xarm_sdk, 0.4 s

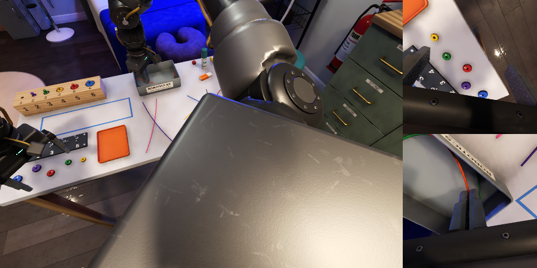R 550 -507 49, 6 -4 -100, -14 99 -5, 2. L 540 -60 94, 0 0 -100, 0 100 0, 110. Camera 81 -64 553, 24 -50 -83, -90 -44 0
right.set_servo_cartesian([550.1, -506.7, 48.9, -177.3, 3.1, -171.8])
right.set_gripper_position(14)
left.set_servo_cartesian([540.2, -60.3, 93.8, 180.0, 0.0, -180.0])
left.set_gripper_position(850)

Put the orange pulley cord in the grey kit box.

right.set_servo_cartesian([557.0, -496.7, 22.7, -178.3, 2.4, -175.4])
right.set_gripper_position(122)
left.set_servo_cartesian([540.2, -60.6, 93.7, 179.9, 0.0, -180.0])
